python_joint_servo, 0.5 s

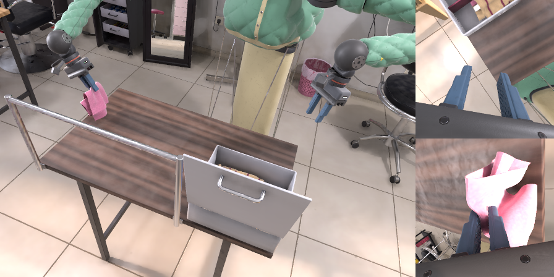R joints 57 59 -71 92 106 -74 7, 746 -349 901, -16 53 -83, 24 -80 -55, 11. L joints 72 96 -80 138 82 -72 14, 487 457 1071, 17 -9 -98, -49 -87 0, 36. Torso joints 780. Camera 1330 587 1653, -62 -38 -69, -60 80 10
right.servo_j([0.989, 1.027, -1.238, 1.606, 1.858, -1.284, 0.128])
right.gripper.move(0.011)
left.servo_j([1.255, 1.671, -1.401, 2.408, 1.433, -1.260, 0.247])
left.gripper.move(0.036)
torso.move(0.780)

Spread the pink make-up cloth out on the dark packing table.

right.servo_j([1.029, 1.023, -1.262, 1.657, 1.805, -1.283, 0.209])
right.gripper.move(0.008)
left.servo_j([1.256, 1.671, -1.400, 2.408, 1.434, -1.261, 0.247])
